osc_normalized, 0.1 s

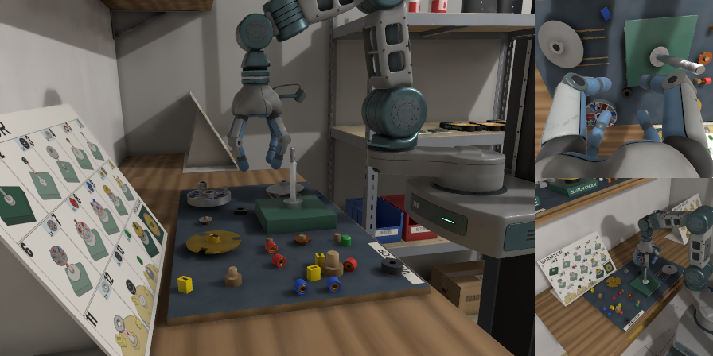R 513 -105 990, -1 0 -100, 79 62 0, 69, tips 0 -41 158, 47 0 158, 0 47 158, -47 0 158. Base. Camera 693 725 1154, -23 -94 -24, -97 24 -2

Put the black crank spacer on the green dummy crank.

[0.057, 0.006, -0.086, -0.003, 0.003, -0.074, 0.42, 0.000, 0.024, 0.000, -0.022, 0.000, 0.000, 0.000, -0.022, 0.000, 0.022, 0.000, 0.000, 0.000, 0.000, 0.000]
